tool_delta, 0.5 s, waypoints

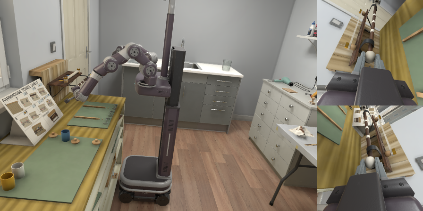R -550 561 1966, -50 18 -85, -34 -94 0, 29. L -549 559 1544, -51 18 84, 33 94 0, 29. Base. Camera 739, 4 37 93, 99 -10 0

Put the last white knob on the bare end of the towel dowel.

R484500517500500500471 L485500518500500500471 B500500500
